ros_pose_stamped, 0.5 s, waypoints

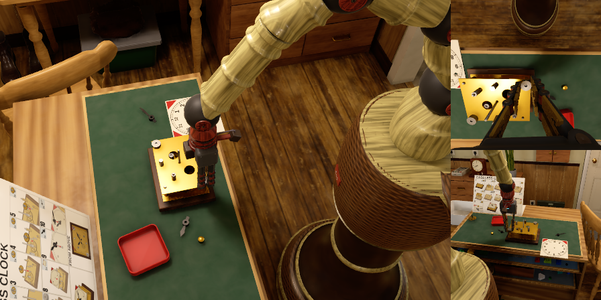R 581 41 108, 0 0 -100, -29 96 0, 23. Base. Camera 557 718 1220, -3 -57 -82, -100 1 3
pose: {position: {x: 0.5807, y: 0.0413, z: 0.1084}, orientation: {x: 0.145, y: -0.989, z: -0.001, w: 0.001}}
gripper: {position: 0.0227}
base: {forward: 0.0000, left: 0.0000, turn_left: 0.000}

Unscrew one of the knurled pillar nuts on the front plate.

pose: {position: {x: 0.5808, y: 0.0410, z: 0.1089}, orientation: {x: 0.677, y: -0.736, z: -0.002, w: 0.001}}
gripper: {position: 0.0133}
base: {forward: 0.0000, left: -0.0001, turn_left: 0.000}
